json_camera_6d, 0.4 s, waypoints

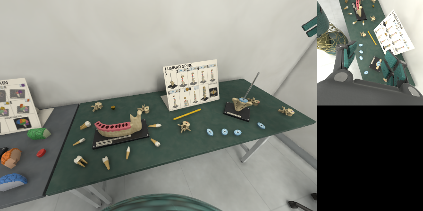R 506 -236 376, -58 49 66, 31 -61 73, 76. Base. Head -6 40. Camera 573, -1 -76 -65
{"arm": {"position": [0.506, -0.236, 0.376], "rotation": [-0.757, -0.621, -0.203, 0.308, -0.614, 0.727], "gripper": 0.076}, "base": [0.000, 0.000, 0.000], "head": [-0.100, 0.701]}

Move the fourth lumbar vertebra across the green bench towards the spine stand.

{"arm": {"position": [0.352, -0.209, 0.401], "rotation": [-0.883, -0.397, -0.250, 0.074, -0.644, 0.762], "gripper": 0.076}, "base": [0.000, 0.000, 0.000], "head": [-0.100, 0.701]}
